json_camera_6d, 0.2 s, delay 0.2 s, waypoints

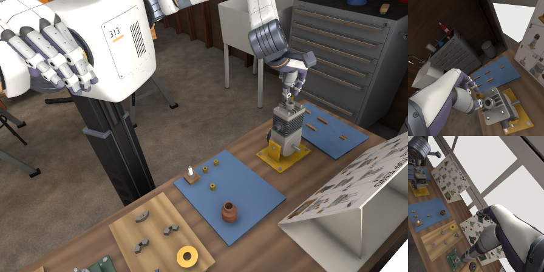R -220 -95 401, 10 74 66, 91 20 -37, 96, tips 15 -12 123, 21 106 124, 4 106 125, -13 107 122, -28 104 102. L 257 -122 768, 11 74 67, -76 49 -42, 9, tips 15 -30 125, 16 -64 126, 6 -44 74, -10 -40 66, -22 -40 59. Base. Camera 668, -10 -74 -67
{"right": {"position": [-0.220, -0.095, 0.401], "rotation": [0.408, -0.642, 0.649, 0.907, 0.203, -0.369], "gripper": 0.096, "thumb": [0.015, -0.012, 0.123], "index": [0.021, 0.106, 0.124], "middle": [0.004, 0.106, 0.125], "ring": [-0.013, 0.107, 0.122], "little": [-0.028, 0.104, 0.102]}, "left": {"position": [0.257, -0.122, 0.768], "rotation": [0.636, 0.465, -0.616, -0.764, 0.491, -0.418], "gripper": 0.009, "thumb": [0.015, -0.030, 0.125], "index": [0.016, -0.064, 0.126], "middle": [0.006, -0.044, 0.074], "ring": [-0.010, -0.040, 0.066], "little": [-0.022, -0.040, 0.059]}, "base": [0.000, 0.000, 0.000]}

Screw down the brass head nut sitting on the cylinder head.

{"right": {"position": [-0.220, -0.096, 0.402], "rotation": [0.408, -0.642, 0.649, 0.907, 0.203, -0.369], "gripper": 0.096, "thumb": [0.015, -0.012, 0.123], "index": [0.021, 0.106, 0.124], "middle": [0.004, 0.106, 0.125], "ring": [-0.013, 0.107, 0.122], "little": [-0.028, 0.104, 0.102]}, "left": {"position": [0.256, -0.122, 0.770], "rotation": [0.633, 0.469, -0.615, -0.767, 0.488, -0.417], "gripper": 0.005, "thumb": [0.015, -0.033, 0.125], "index": [0.016, -0.060, 0.126], "middle": [0.006, -0.044, 0.075], "ring": [-0.010, -0.040, 0.066], "little": [-0.021, -0.039, 0.060]}, "base": [0.000, 0.000, 0.000]}
